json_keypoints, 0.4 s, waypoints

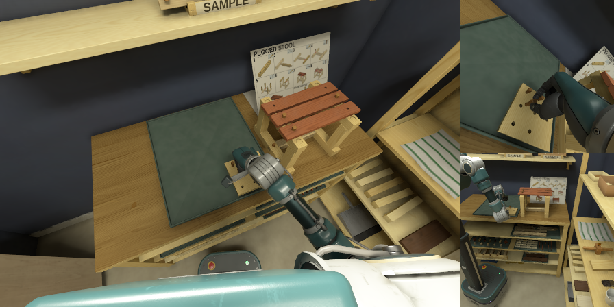R 429 -63 961, 7 2 -100, 95 30 7, 1, tips 15 34 124, 16 56 125, 7 44 63, -10 42 57, -22 42 51. Base. Head -4 59. Camera 119 -8 1585, 51 -4 -86, -7 -100 0
{"arm": {"points": [420.9, -65.8, 1080.5, 419.4, -66.6, 960.1, 439.2, -60.2, 961.6], "thumb": [15.2, 34.4, 124.2], "index": [16.1, 56.2, 125.4], "middle": [6.6, 44.3, 63.5], "ring": [-10.3, 41.7, 56.7], "little": [-21.9, 42.1, 50.9]}, "base": [0.0, 0.0, 0.000], "head": [-0.071, 1.029]}

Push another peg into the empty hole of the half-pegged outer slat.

{"arm": {"points": [414.3, -135.4, 1150.4, 414.8, -136.3, 1030.0, 433.8, -130.2, 1031.7], "thumb": [19.8, 67.5, 108.0], "index": [22.6, 24.4, 107.8], "middle": [6.6, 44.7, 62.9], "ring": [-10.2, 42.6, 55.8], "little": [-21.5, 42.1, 50.6]}, "base": [0.0, 0.3, 0.000]}
